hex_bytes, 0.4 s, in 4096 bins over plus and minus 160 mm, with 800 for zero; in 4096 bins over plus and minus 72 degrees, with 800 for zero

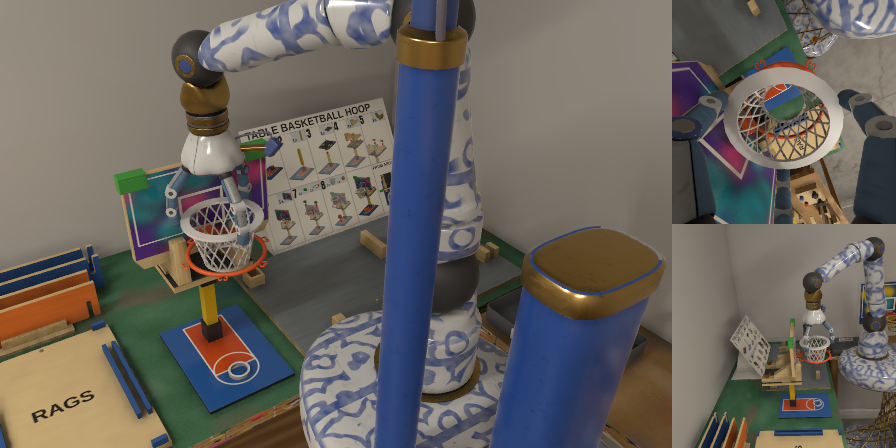R -174 513 845, 3 100 1, -43 2 -90, 125, tips 0 -72 147, 62 34 147, -60 34 147. Base. Camera 1657, 1 53 85, 100 -1 0

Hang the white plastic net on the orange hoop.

7FC80791380080080038C800800800800800800800800800800800800
